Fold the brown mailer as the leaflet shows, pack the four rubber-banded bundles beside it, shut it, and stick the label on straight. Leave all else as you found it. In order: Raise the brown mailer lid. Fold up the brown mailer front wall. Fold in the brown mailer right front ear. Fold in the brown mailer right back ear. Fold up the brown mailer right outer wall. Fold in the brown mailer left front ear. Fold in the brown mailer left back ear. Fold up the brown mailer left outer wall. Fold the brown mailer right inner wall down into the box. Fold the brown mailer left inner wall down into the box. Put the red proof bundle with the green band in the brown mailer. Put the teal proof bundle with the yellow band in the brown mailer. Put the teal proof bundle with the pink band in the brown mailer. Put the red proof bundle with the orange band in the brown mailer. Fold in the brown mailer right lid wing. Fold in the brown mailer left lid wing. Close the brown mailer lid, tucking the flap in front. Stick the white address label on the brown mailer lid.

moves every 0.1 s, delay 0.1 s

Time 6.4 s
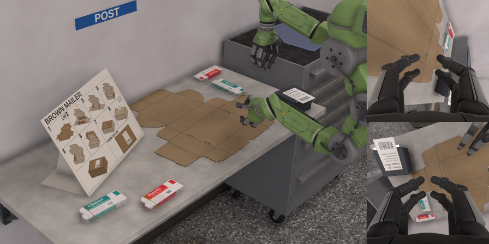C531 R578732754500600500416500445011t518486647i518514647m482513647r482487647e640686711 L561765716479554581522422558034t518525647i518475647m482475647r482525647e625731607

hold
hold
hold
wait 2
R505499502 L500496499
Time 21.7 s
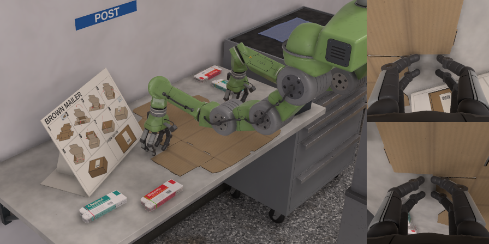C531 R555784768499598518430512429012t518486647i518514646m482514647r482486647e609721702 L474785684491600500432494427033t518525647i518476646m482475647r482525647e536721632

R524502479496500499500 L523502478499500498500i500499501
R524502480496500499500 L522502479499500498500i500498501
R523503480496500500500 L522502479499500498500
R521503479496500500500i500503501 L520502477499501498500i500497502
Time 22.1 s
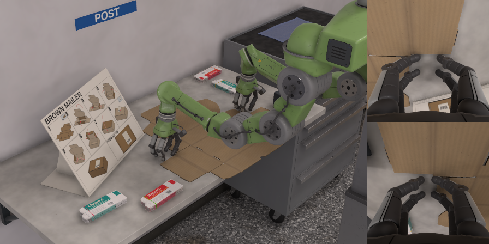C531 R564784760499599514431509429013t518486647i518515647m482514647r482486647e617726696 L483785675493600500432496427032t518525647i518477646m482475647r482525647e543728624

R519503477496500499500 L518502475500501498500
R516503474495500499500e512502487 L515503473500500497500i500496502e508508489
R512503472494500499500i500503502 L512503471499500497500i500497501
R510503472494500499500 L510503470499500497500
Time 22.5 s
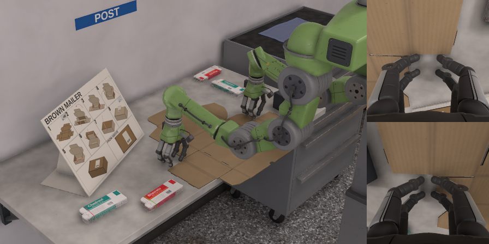C531 R571785750499600507430504428012t518486647i518514646m482514647r482486647e623729690 L489785666497600501431498427034t518525647i518475647m482475647r482525647e550733617

R510502472494500499500 L510504470
R508502478496500500500 L508503477499500498500i500499500
R505502489498500500500 L505503487
hold
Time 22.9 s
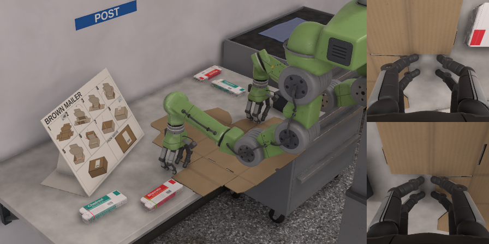C531 R574785741499600500431500428011t518486647i518513647m482513647r482486647e627730685 L492785656500600500431500427035t518525647i518474647m482475647r482525647e554735611

Rm500501500
Lt500501500m500499500r500501500
R496492502500497500500t500494500i500511501m500507500r500493500 L506494501t500506500i500494500m500493500r500507500
R488477506500492501500t500488500i500518500m500514500r500486500 L513481504t500512500i500487500m500485499r500514499
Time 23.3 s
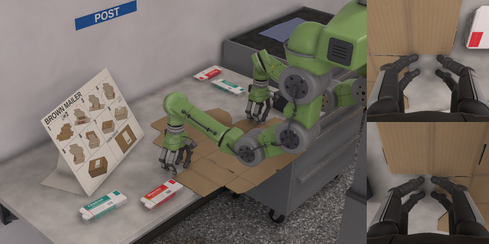C531 R574785740500600499431499428012t518486647i518514647m482514646r482486647e627730685 L493785656500600500431500427036t518525647i518473647m482475647r482525647e554735610

R478469510501483502500t500484500i500520499m500517500r500483500 L527476507t500516500i500483500m500482500r500517500
R473476509500475503500t500483500i500516499m500517500r500483500 L544486508500501500500t500517500i500483500m500483500r500517500
R470483508499470504500t500484500i500513499m500516500r500484500 L556496508t500517500i500484500m500483500r500517500
R469486508499469504500 L559498509t500517500i500484500m500483500r500518500
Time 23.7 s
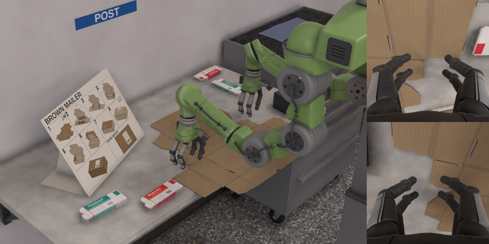C531 R564776744497600498453497412052t518467647i518535647m482532647r482468647e621724690 L506779659499600500431499428073t518544647i518455647m482456647r482544647e560735609

R467485509500468504500i500504500 L560499509t500517500i500483500m500482500r500518500
R467486509500468504500 L559499509t500516500i500482499m500482499r500518499
R467486509500468505500 L559499509t500513500i500484499m500484499r500516499
R468486509500469505500 L559499509
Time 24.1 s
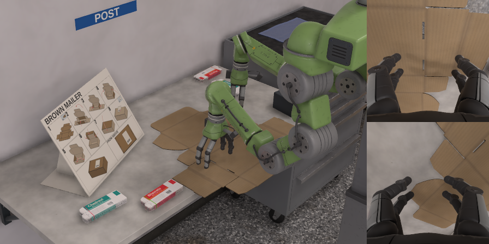C531 R550770748494600495497495400065t518460647i518541647m482540647r482460647e612716697 L530778663499600500431499428116t518566647i518434647m482433647r482566647e572738603

R468485509500469505500e486488511 L559500508500501499500t500507499m500495500r500505500e515497487
R468485508500469504500 L558500508t500504499
R472487508500475503500 L548505506t500502500
R478489509500483502500 L532514504
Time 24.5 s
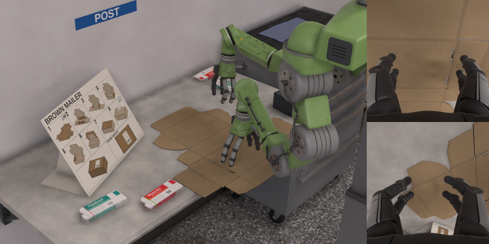C531 R537764751491599490541495409066t518459647i518541647m482540647r482460647e601708705 L553778667499600500430499428126t518574646i518426646m482426646r482574646e578738598

R487494507501492502500e488475510 L517520502502500500500
R493496505 L507520501504500502500
R499499501500500501500 L503515498507500506500
R501500500 L503508497510500509500
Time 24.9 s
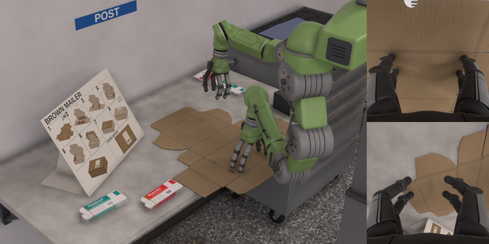C531 R531762754491599490551496414066t518459647i518541647m482540647r482460647e595698709 L559786668497600503430500428126t519575646i518426646m482426646r482575646e580742594

R501503500 L503507496510500511500
R499503501 L502506497510500511500
R499502501 L501505498508500508500t500499500m500501500
hold
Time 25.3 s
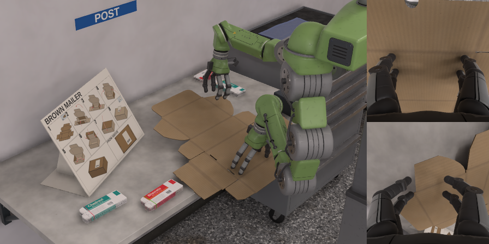C531 R531763754490599489551496414066t518459647i518541647m482540647r482460647e595697710 L560787668482597518430500428126t518575646i518426646m482425646r482575646e582745584

R501500499 Lr500498501
L500503499t500498501m500501501
Li500500501
R500502499
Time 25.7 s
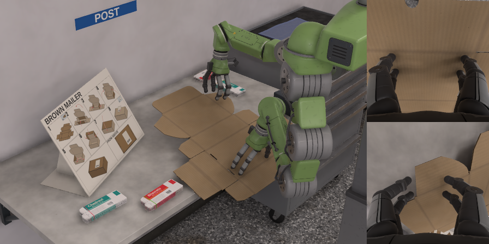C531 R531764754490599489551496414066t518459647i518541647m482540647r482460647e595698710 L560787668480596519430500428126t518575646i518426646m482426646r482575646e583745581

R500509498500499500500
R502514497 Lt500498501
R505513495
R507509492 Lr500497502
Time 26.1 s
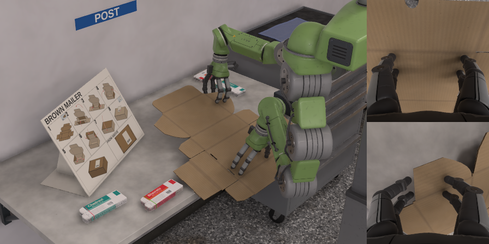C531 R531768754490599489551496414066t518459647i518541647m482540647r482460647e595699710 L560787668480596520430500428126t518575646i518426647m482426647r482575646e583745581

R509507491 Lr500497501
R509506491 L498502501500500500500i500500499r500497501
R507504493t500501500r500501500 L493499506502500502500t500497501
R504502494t500507500i500494500m500493500r500509500 L487495511503500503500
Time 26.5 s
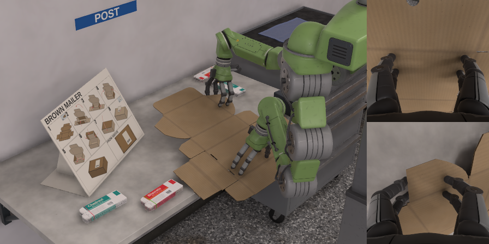C531 R534770751490599490551496414069t518455647i518541646m482540647r482454647e598704707 L559787668480596520430500429126t519575646i518426647m482426647r482575646e583745581

R502501495500499500500t500514498i500485498m500484498r500518498 L485493513503500504500
R502500495t500521497i500475496m500475495r500528496 L485493514504500504500m500501500r500498501
R502499495t500515497i500481496m500482496r500522496 L485497514506500505500r500501500
R503498495t500512498i500488498m500490498r500516497 L485501513507500507500m500499500
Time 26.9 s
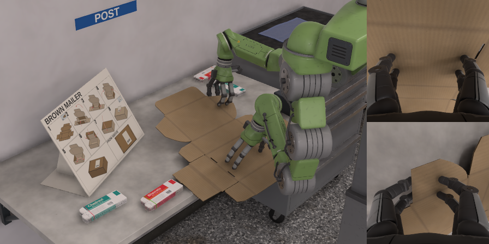C531 R535770750490599490552496415041t519468645i518525645m482523644r482468645e599705706 L554784674475594524430500428126t519574646i518426646m482427647r482572647e582745585

R503497495t500508500i500497501m500499502r500507500 L485503513508500508500
R502498496t500505501i500501502m500502503r500502501 L487505511507500506500t499495502i500503502
R501499497t500502501i500503502m500503502r500498501 L491505506
Rt500500501i500504501m500504500 L496504502502501501500i500505503
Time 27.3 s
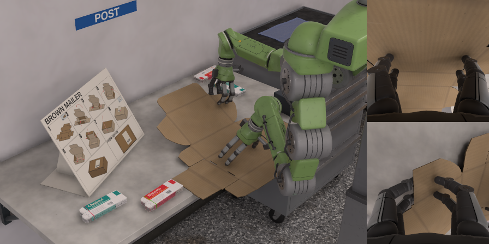C531 R536769749490599490552496415032t519473646i518521645m482520645r482473646e600706705 L548784679467589532431500428126t518577645i518422645m482425647r482574647e582746585

Rt500499500m500504500r500498500 L498504500t500493503i500506503
Rm500504501 Lt500492503i500507503
R502496497i500502501m500503501r500498501 L499505498501500501500i500507503
R513484488501500501500t499500500 L501506491503502503500t500491503i500508503
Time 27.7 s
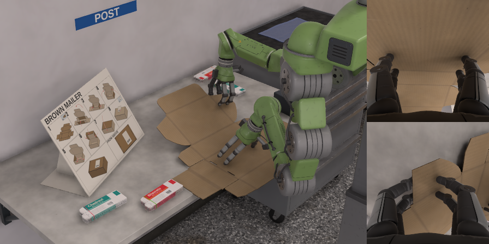C531 R536769749490599489552496415038t519471646i518525646m482525646r482470646e600706705 L548784679466588532431500428126t518577646i518423646m482426647r482574647e582746585

R524470478503499502500i500502500m500502500 L503507485506504505500i500509503
R531462472504496504500t500501500 L504506486508504507500i500510503
R531460470505493505500i500501500e534502470 L504506490508502507500t502492502i500511503e502500480
R533464468507490505500 L502507493508501507500
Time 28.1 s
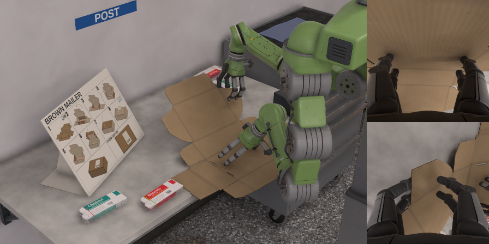C531 R546757741486599494555503416042t518469647i518527646m482527646r482468647e609710696 L549783676461582541428500431126t516574646i518423645m482426647r482574647e583746576

R535470467508489505500 L501507495508500507500i500512504
R538480465508490505500t500501500e541519463 L501507496509500508500t503493503e499499486
R540489463508491505500e542529462 L501507496508500508500t504494503i500512505e496498481
R541498461508494506500m500501500e545533459 L501507496508500508500e497497488
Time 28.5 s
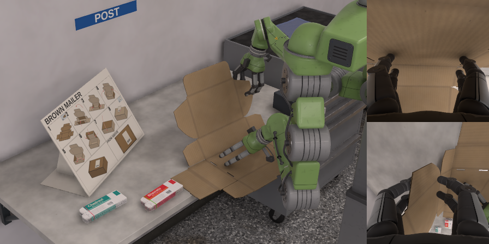C531 R560746728477597504565518426042t518470647i518527646m482527646r482467647e626713682 L550783675452572550428500431126t516573646i518425645m482426647r482574647e582746568

R541504460508497506500 L501508496508500508500t504494502
R540513460508499505500 L500508496507500507500t504494502i500512504
R538519461508500505500t500495500i500507500m500507500r500499499 L500508497505500505500t504494502
R536525463507500505500t500490500i500513500m500513500r500493499 L499508498503499503500t504494502
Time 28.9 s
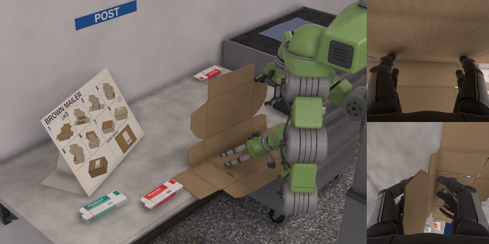C531 R577748712468593515565534432041t518470647i518527646m482528646r482466647e647726664 L550782675445560558428500431126t518573647i518426647m482426647r482574647e580745562

R534529465507500504500t500490500i500513500r500491499 L499508498
R529531470507500504500r500493499 Lt504494501
R522528477506500504500e552510477 Le500499500
R513520486504500503500 Lt505495501i500509503
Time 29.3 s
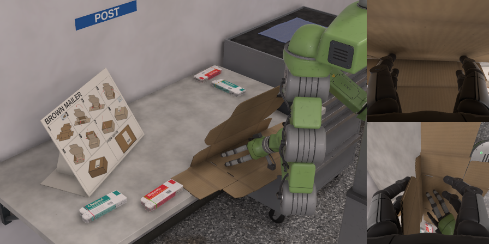C531 R590759699461588525562546436065t518459647i518540646m482540646r482455646e672732647 L550782675444557559427500431126t518573647i518427647m482426647r482574647e579745561

R504509495r500502500
R491492509497500498500r500503501
R480478520494500495500r500504501 L498508498498499498500
R473472527492500494500r500504501 L497508498497499497500t504495502i500508503
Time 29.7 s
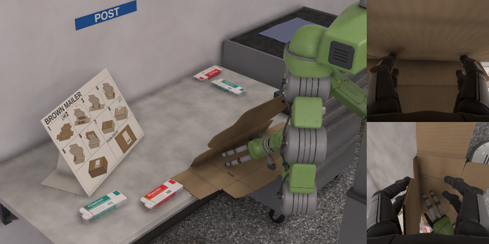C531 R590759699460588526561546436066t518459647i518541646m482540646r482456646e678734645 L550782675444557560427500431126t519574646i518428647m482426647r482574647e579744561

R470473529492499495500 L497508499496499496500
R469477531493499495500r500503500 L497508499494499494500i500507503
R468480532493499495500r500502500 L497508500492499492500
R468484533493500495500 L497509500492499491500
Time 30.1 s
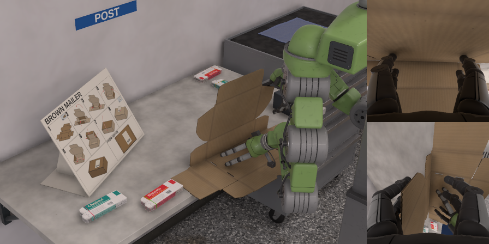C531 R578749710468593515565534432066t518459647i518541646m482540646r482459647e653731659 L550782675447564556427500431126t519573647i518427647m482426647r482574647e580744563

R467489533493500495500 L497509500492499492500i500507502
R468496532493501494500r500499500 L497509499492499492500t504496502
R468500530494503495500 L497509499493499493500i500506502
R471504527495505495500 L498509498493499493500t503497501i500505501
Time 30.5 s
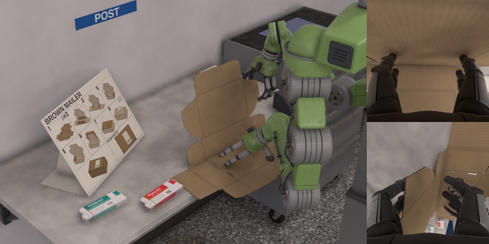C531 R565745724476597505567520429066t518459647i518541646m482540646r482460647e634722675 L549782676454575548427500431126t519573647i518428647m482426647r482574647e583745568

R473507523495505496500 L498510498494499494500
R475509521495505497500 L498510498495499494500
R477508519496506497500 L499509497496499495500i500505502
R479498519497505497500 L499509497497500496500t503497501i500504502
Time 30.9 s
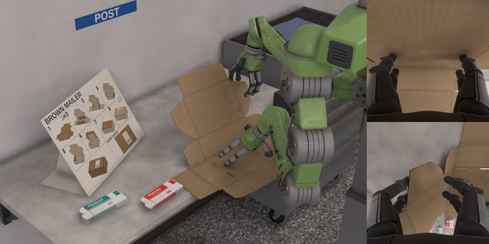C531 R554747733482598499563511423066t518459647i518541646m482540646r482459647e620716686 L549783676459581542428500431126t519573647i518427647m482426647r482574647e583745574

R480489518498503499500
R487489511 Lt503498501
R496496503500501500500 Lt502498500
Li500503501
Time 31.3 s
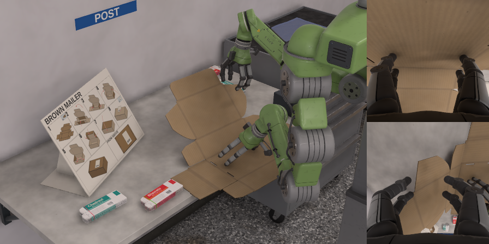C531 R548744739484599496560507420066t518459647i518541646m482540646r482459647e612711694 L549783676461583541427500431126t519573647i518427647m482426647r482574647e583745575

R500500499 Lt502499500
Ri500499500m500499500r500501500 Lt502498501m500501500
R501490498502499501500t500501500 L499501496497499497500t500493501i500506500m500507500r500494500
R503474495504498502500t500510499i500486499m500486499r500514499 L497489497494499494500t500488500i500511499m500512499r500489499
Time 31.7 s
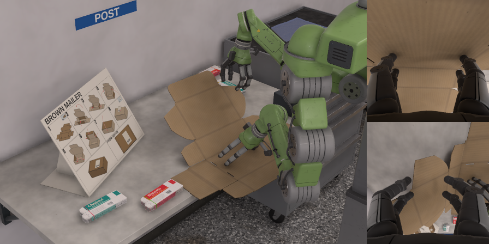C531 R548744739484599497560507420066t518459647i518541646m482540646r482459647e612711694 L549783676461583541428500431126t519573647i518427647m482427647r482573647e583745575

R507477486508497503500t500503500i500497500m500497500r500503500 L493480500492500492500t500489500i500512500m500510499r500490499
R513497474512497504500t500506499i500491499m500491499r500509499 L490479503490500491500t500492499i500510499m500510499r500490499
R517516465515497504500t500499501i500503501m500503501r500497501 L489484504489500490500t500494500i500511500m500511500r500489500
R519523462516497504500r500498500 L488487504489500489500t500495500i500512500m500512500r500488500
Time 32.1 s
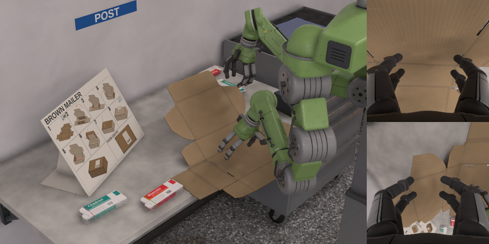C531 R551739733478597509562521424051t518465646i518533646m482532646r482467646e617712687 L546777676471591529428500431102t519560647i518441647m482441647r482560646e583744585

R518527462515497504500 L488489505489500490500t500494500i500512500m500512500r500488500
R517529462512498504500i500501500 L489491505490500491500t500493500i500512500m500512500r500488500
R516531461508499503500 L490492505491500492500t500493500i500511500m500512500r500488500
R516533460505499501500 L491493504492499492500t500492500i500505500m500505500r500495500
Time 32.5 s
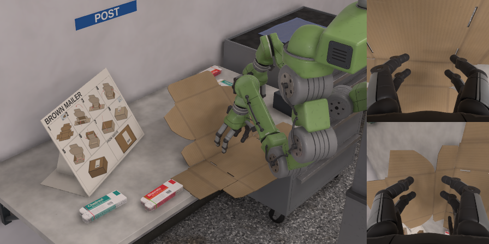C531 R558750718472592528562539432056t518464647i518536647m482535647r482464646e633728670 L541773678485598516428500431080t519552647i518456647m482455647r482545647e578740600

R516534460 L493495503493499493500t500492500i500504500m500505500r500495500
R516535460 L494497502493500494500t500491500
R516536459500500500500 L494497502493500495500t500496500i500511499m500511499r500489499
R516535460 L493496502494500495500t500482497i500531493m500530493r500469493
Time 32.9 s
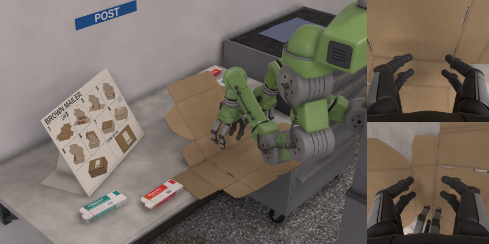C531 R565764701471591531563542434056t518464647i518536647m482535647r482464646e649736662 L538771679495600505428500431064t519541647i518461647m482462647r482539647e573734609

R512526470 L496497501496500496500t500497500i500499500m500499500r500501500
R506513485
L500500500
L500499500500500500500
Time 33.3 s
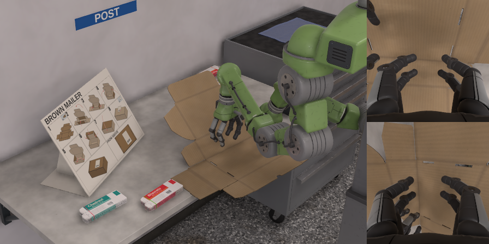C531 R569773691471591531562542434056t518464647i518536647m482535647r482464646e659739660 L537770679500600500428500431054t519536647i518466646m482467646r482534646e570730613

L500499499
hold
hold
B496502499
B486506495
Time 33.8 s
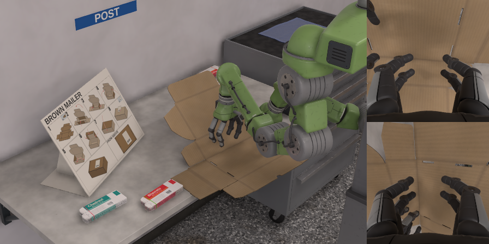C531 R569773691471591531563542434056t518464647i518536647m482535647r482464646e659739660 L537770679500600500428500431059t519538647i518462646m482463646r482538646e570730614

B471512490
B458517486
B449521483
B444523481
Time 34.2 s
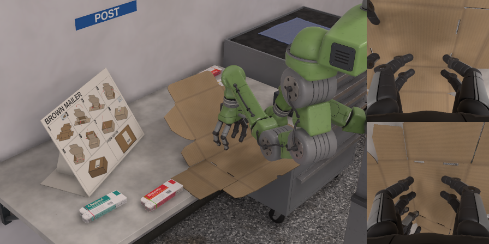C531 R574774684472591531561541432056t518464647i518536647m482535647r482464646e665739649 L542771673500600499426499432059t519538647i518462646m482463646r482538646e574730604

L500500498 B443523481
B448521483
B457517486
B468513489
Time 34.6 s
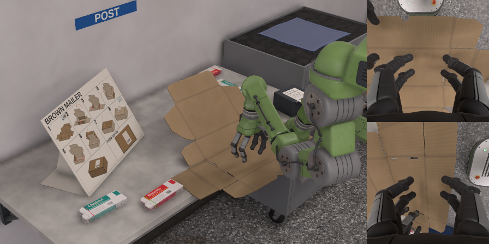C531 R589773662474591533557542430056t518464647i518536647m482535647r482464646e676739624 L557770652499600500423500436059t519538647i518462646m482463646r482538646e584730585

B482507493
hold
hold
hold
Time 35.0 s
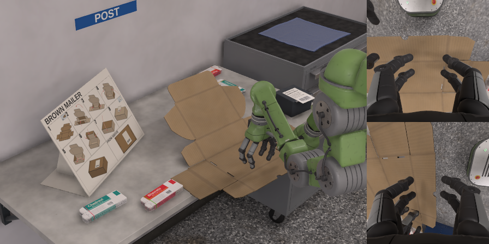C531 R594773654474591534556542428056t518464647i518536647m482535647r482464646e681739614 L562770645499600501421500438059t519538647i518462646m482463646r482538646e587730578

hold
hold
hold
hold
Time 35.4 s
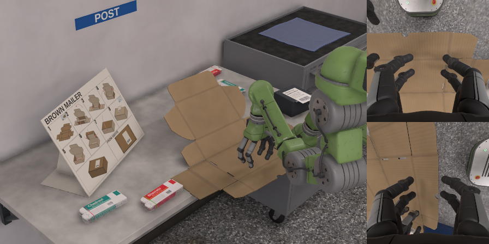C531 R594773656475591533556542428056t518464647i518536647m482535647r482464646e681739615 L561770647500600500421500438059t519538647i518462646m482463646r482538646e587730578

hold
hold
R500504501500499500500 L485505516500499500500
R501507500500498500500 L469510531500498500500
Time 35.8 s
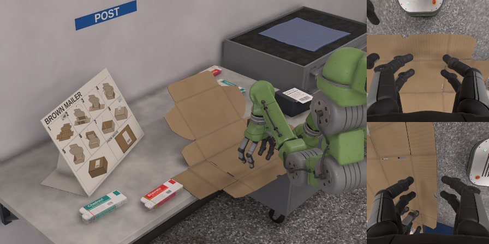C531 R594773655475591533556542428056t518464647i518536647m482535647r482464646e681739615 L561770646500600500421500438059t519538647i518462646m482463646r482538646e587730578

R500508500500497500500 L461512539500498500500
R500509501 L462513539500498500500
R500512501500498501500 L468515533501498500500
R500516501500498501500 L475518525
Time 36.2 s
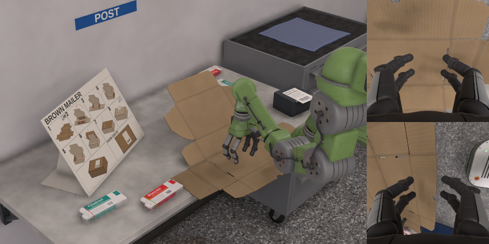C531 R594777656474591532558542430056t518464647i518536647m482535647r482464646e682740614 L547775661500600498423499436059t519538647i518462646m482463646r482538646e578728593

R499519502 L486522514
R497520503 L494524506
R493515507 L499519500
R490507512 L499511499
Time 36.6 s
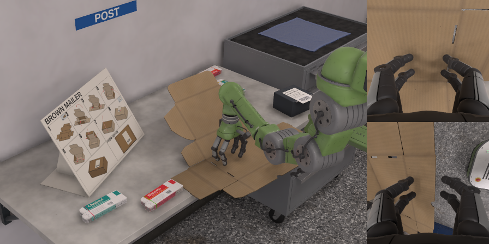C531 R593784657473591532559542431056t518464647i518536647m482535647r482464646e682742614 L540784668501600499424500435059t519538647i518462646m482463646r482538646e574728600

R489497513
R490488512
R491477510 Lm500499501r500500501
R492469509 Lt500501500i500500501
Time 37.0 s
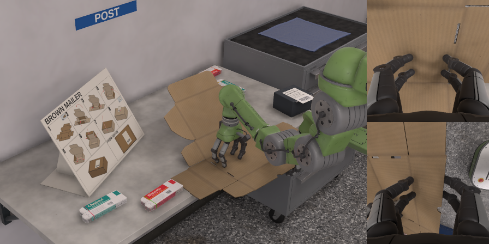C531 R589784661472591532559542431057t518464647i518537647m482537647r482464646e677742615 L540785668500600500424500435059t519537647i518462646m482463646r482538646e573728600

R490467510 L501508497
R486469514i500496499m500496499 Lt499501500
R482473518m500495499 Lm500498500r500500501
R480478522i500494499m500494499
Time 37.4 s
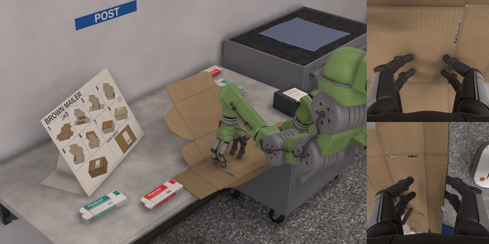C531 R585773666472591532559542431059t518464647i518540647m482540647r482464646e670740618 L539785669500600501424500435060t519538647i518462646m482463647r482538646e573728600

R478485525t500500499m500493499
R476493526i500494499m500493499 Lm500498500
R477500525i500494500m500493500 Lm500499500
R479506523i500494500m500493500 Lm500501500
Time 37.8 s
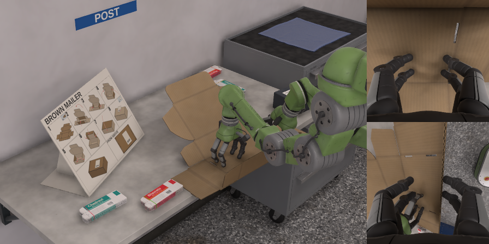C531 R577767676473591532559542431057t518464646i518537646m482538646r482464646e658737624 L539785669500600501424500435060t518538647i518462646m482462647r482538646e573728600

R484509519 Li500500501m500501500
R490507511i500497500 Lr500501501
R502499497
R513491484i500498500
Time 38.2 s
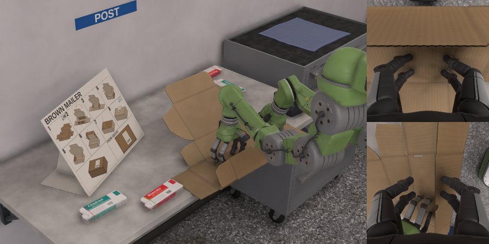C531 R570770683473591531559541431054t518464646i518534646m482535646r482464646e651737628 L539785669500600501424500435061t518538647i518462646m482462647r482538646e573728600

R520490476i500499500m500496500
R522494474
R522498474i500501500m500498500
R521498475i500502500m500499500
